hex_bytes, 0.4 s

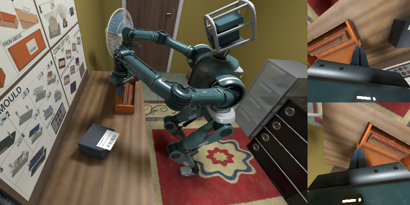R -138 488 946, -9 100 -1, 65 5 -76, 2. L -122 486 627, -9 100 0, -56 -5 -83, 2. Base. Camera 634, 7 64 77, 99 -11 0

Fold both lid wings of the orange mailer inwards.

8508E682988868BD89FFF84071C82C77769326AFFE800800800
